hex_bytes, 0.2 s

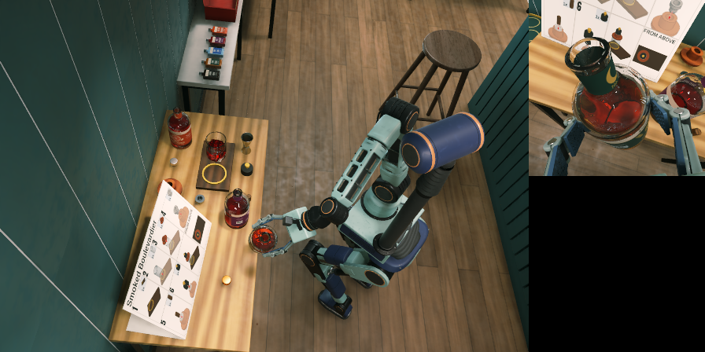R 96 1324 609, -69 72 -2, -38 -35 86, 88. Base. Camera 2330, 6 84 54, 100 -7 0

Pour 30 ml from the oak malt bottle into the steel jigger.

8F573F88486B8278456F5800800800
